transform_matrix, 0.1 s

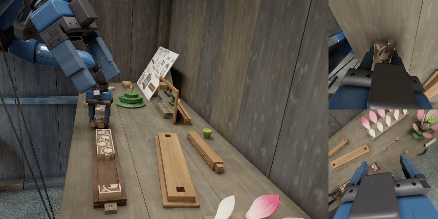R 439 -279 329, 56 -10 -82, -17 -98 0, 94. L 311 271 32, 0 0 -100, 100 -7 0, 51. Base. Camera 543 -712 423, 2 95 -31, 100 0 8
right matrix: 0.809 -0.174 0.561 0.439 -0.143 -0.985 -0.099 -0.279 0.570 0.000 -0.822 0.329; gripper: 0.094
left matrix: 0.067 0.998 -0.002 0.311 0.998 -0.067 0.005 0.271 0.004 -0.003 -1.000 0.032; gripper: 0.051
base: 0.000 0.000 0.000

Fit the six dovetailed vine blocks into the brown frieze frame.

left matrix: 0.173 0.985 -0.001 0.314 0.985 -0.173 0.005 0.259 0.005 -0.002 -1.000 0.064; gripper: 0.041
